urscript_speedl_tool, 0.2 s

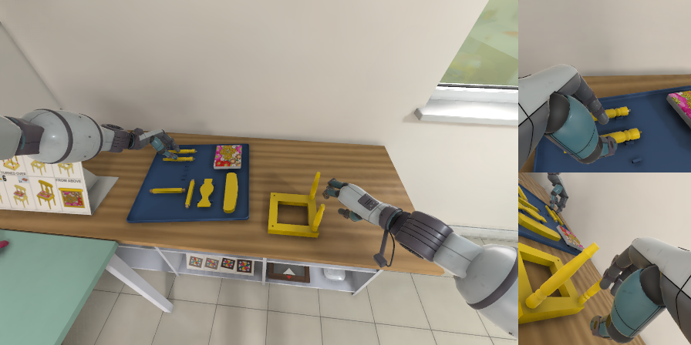R 247 566 411, -11 83 55, -60 -50 63, 46, tips 22 25 153, 30 91 154, 5 91 154. L -377 630 732, 57 82 3, 4 0 -100, 12, tips 21 -35 153, 23 -81 155, 9 -54 93. Base. Head 6 46. Camera 685, 0 72 69, 100 0 0

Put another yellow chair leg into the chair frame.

speedl(in_tool([0.000, 0.000, 0.000, 0.00, 0.00, 0.00]), a=5) # right
rq_move(157) # right
set_thumb([0.000, 0.000, 0.000]) # right
set_index([0.000, 0.000, 0.000]) # right
set_middle([0.000, 0.000, 0.000]) # right
speedl(in_tool([-0.020, 0.000, 0.028, 0.00, 0.00, 0.00]), a=5) # left
rq_move(231) # left
set_thumb([0.000, 0.000, 0.000]) # left
set_index([0.000, 0.000, 0.000]) # left
set_middle([0.000, 0.000, 0.000]) # left
set_base([0.000, 0.000, 0.00])
set_head([0.00, 0.00])
